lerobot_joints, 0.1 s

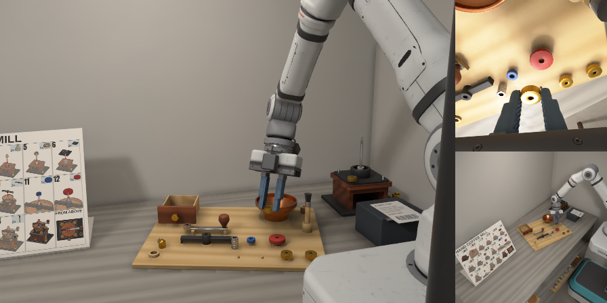R joints -8 40 108 24 49 33, 509 134 106, -27 26 -93, -68 -73 -1, 24. Torso joints 512. Base. Camera -391 449 488, 94 -23 -26, -25 -97 -3
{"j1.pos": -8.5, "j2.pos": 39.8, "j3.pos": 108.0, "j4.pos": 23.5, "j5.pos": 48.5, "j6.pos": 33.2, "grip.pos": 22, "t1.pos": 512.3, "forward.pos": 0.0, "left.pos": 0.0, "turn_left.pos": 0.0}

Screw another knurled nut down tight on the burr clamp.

{"j1.pos": -6.4, "j2.pos": 43.1, "j3.pos": 97.1, "j4.pos": 15.5, "j5.pos": 58.1, "j6.pos": 26.8, "grip.pos": 13, "t1.pos": 512.3, "forward.pos": -0.1, "left.pos": 0.0, "turn_left.pos": 0.0}
